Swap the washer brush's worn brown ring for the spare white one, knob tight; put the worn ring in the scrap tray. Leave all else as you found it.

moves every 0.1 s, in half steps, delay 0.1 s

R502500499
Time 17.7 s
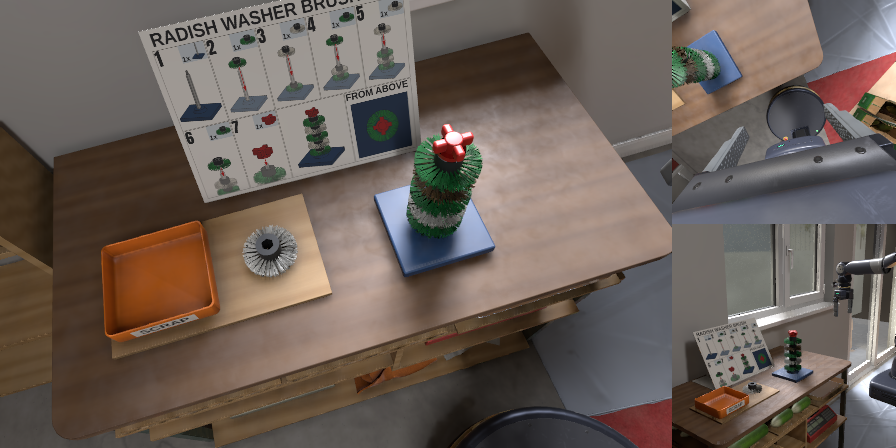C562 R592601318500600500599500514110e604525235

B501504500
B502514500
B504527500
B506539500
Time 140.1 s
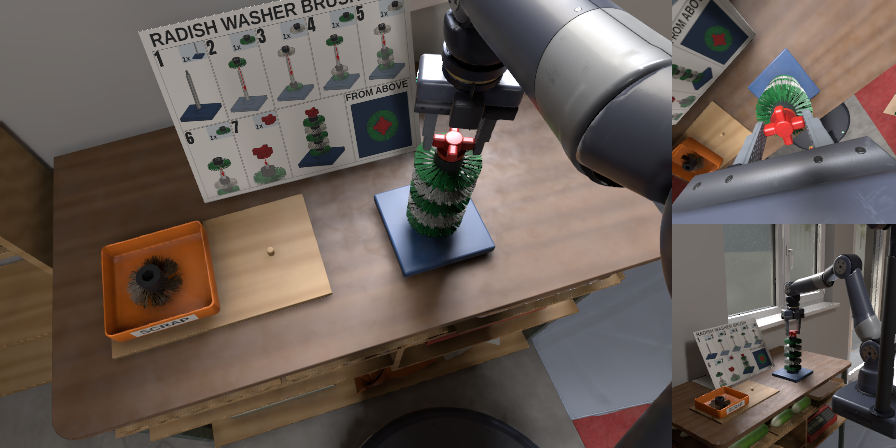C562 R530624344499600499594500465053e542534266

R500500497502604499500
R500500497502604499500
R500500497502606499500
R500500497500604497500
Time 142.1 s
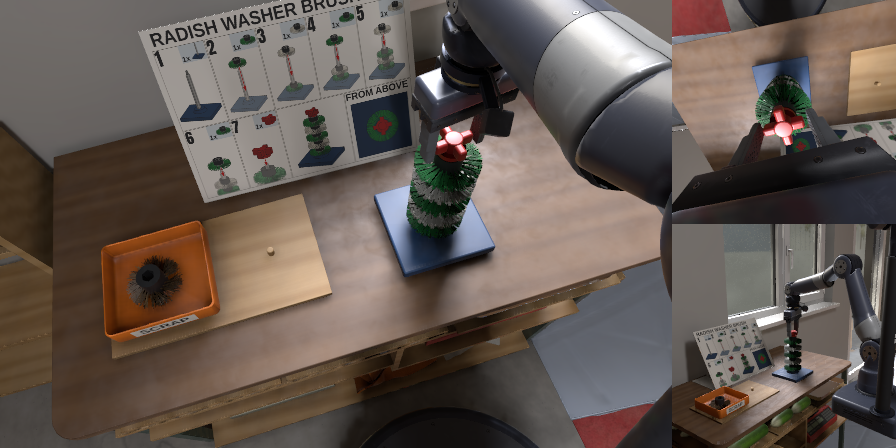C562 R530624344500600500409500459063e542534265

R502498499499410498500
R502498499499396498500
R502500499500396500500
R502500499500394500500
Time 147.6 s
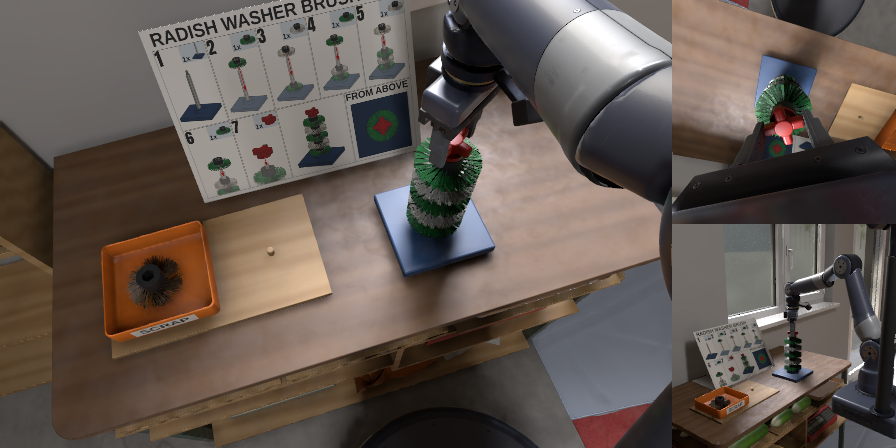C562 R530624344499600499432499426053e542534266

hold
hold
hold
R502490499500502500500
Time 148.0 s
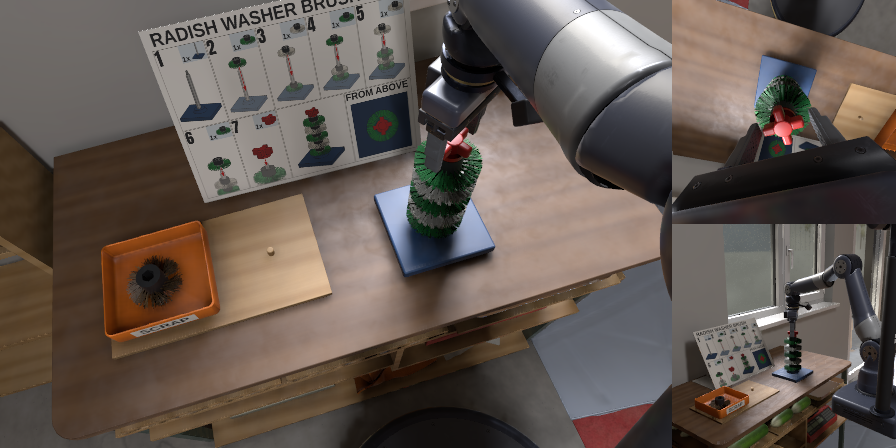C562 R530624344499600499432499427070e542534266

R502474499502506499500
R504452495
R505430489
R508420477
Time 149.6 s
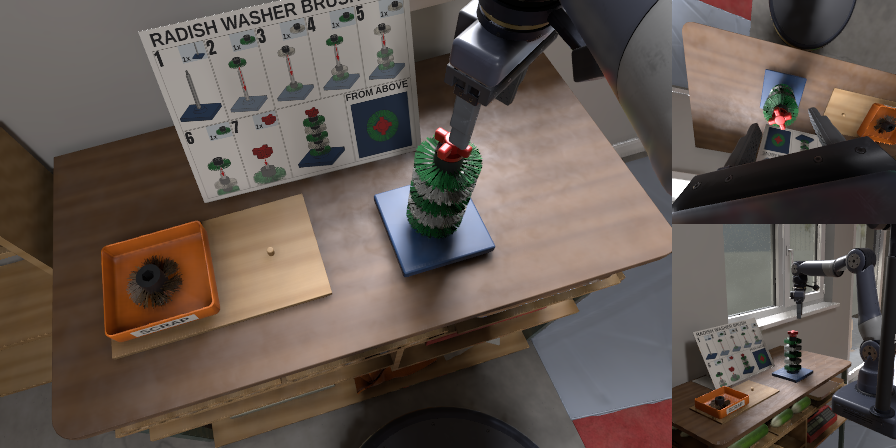C562 R533599334500600500430500428070e544528251

hold
hold
hold
hold
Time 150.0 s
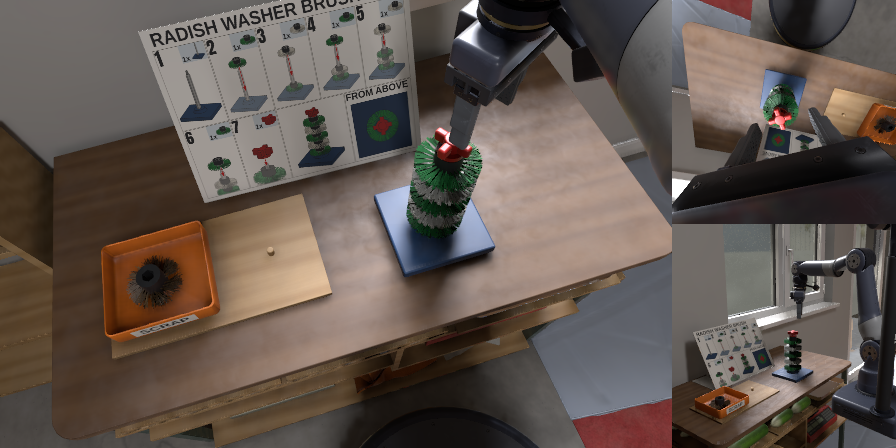C562 R533599334500600500430500428070e544528251

done
